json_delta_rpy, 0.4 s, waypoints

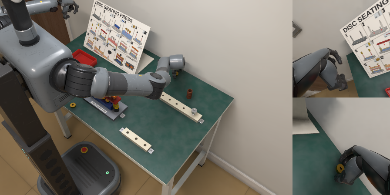R 705 -168 19, 1 0 -100, 89 46 1, 42, tips 17 17 124, 26 76 124, 6 77 124, -13 40 67. L 491 469 204, 1 -1 -100, -97 -26 0, 19, tips 17 -22 108, 26 -70 109, 6 -44 75, -13 -40 67. Base. Camera -225 -816 1222, 45 42 -79, 69 -73 0

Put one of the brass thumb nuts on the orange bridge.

{"right": {"position": {"x": 0.0, "y": -0.1, "z": 0.2}, "grip": 0.30, "thumb": {"thumb_x": 0.0, "thumb_y": 8.1, "thumb_z": 0.0}, "index": {"index_x": -0.3, "index_y": -6.9, "index_z": 0.0}, "middle": {"middle_x": 0.0, "middle_y": -7.0, "middle_z": 0.0}, "ring": {"ring_x": 0.0, "ring_y": 0.1, "ring_z": 0.3}}, "left": {"position": {"x": 0.1, "y": 0.0, "z": 0.0}, "thumb": {"thumb_x": 0.0, "thumb_y": -0.1, "thumb_z": 0.0}, "index": {"index_x": 0.2, "index_y": 0.0, "index_z": 0.0}, "middle": {"middle_x": 0.0, "middle_y": 0.0, "middle_z": 0.1}, "ring": {"ring_x": -0.2, "ring_y": 0.0, "ring_z": -0.6}}}
